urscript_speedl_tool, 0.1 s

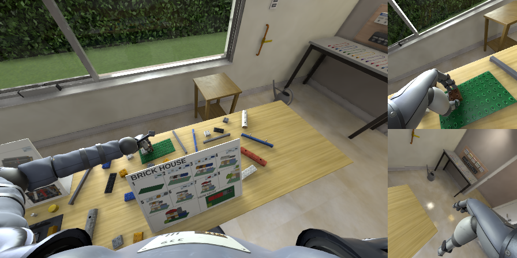R 698 211 351, 0 100 0, 72 0 69, 96, tips 15 -12 123, 21 106 124, 4 106 125, -13 107 122, -28 104 102. L -251 665 395, 26 97 4, 45 -8 -89, 25, tips 14 -26 124, 24 -66 125, 5 -66 125, -10 -43 56, -22 -42 51. Base. Head 0 52. Camera 697, 0 78 62, 100 0 0

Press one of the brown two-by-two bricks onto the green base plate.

speedl(in_tool([0.000, 0.000, 0.000, 0.00, 0.00, 0.00]), a=5) # right
rq_move(0) # right
set_thumb([0.000, 0.000, 0.000]) # right
set_index([0.000, 0.000, 0.000]) # right
set_middle([0.000, 0.000, 0.000]) # right
set_ring([0.000, 0.000, 0.000]) # right
set_little([0.000, 0.000, 0.000]) # right
speedl(in_tool([-0.006, 0.005, 0.027, 0.12, 0.02, 0.03]), a=5) # left
rq_move(228) # left
set_thumb([0.000, 0.000, 0.000]) # left
set_index([0.000, 0.000, 0.000]) # left
set_middle([0.000, 0.000, 0.000]) # left
set_ring([0.000, 0.000, 0.000]) # left
set_little([0.000, 0.000, 0.000]) # left
set_base([0.000, 0.000, 0.00])
set_head([0.00, 0.00])
